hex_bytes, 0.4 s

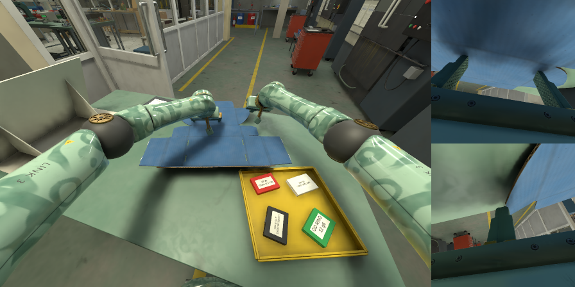R 183 405 628, -10 74 66, -99 -14 0, 0. L -44 422 569, -1 78 62, -100 0 -1, 110. Base. Head 0 46. Camera 440, 0 72 70, 100 0 0

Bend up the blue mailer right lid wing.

80F79382F898805774F6680080080080080080000A800801803800800
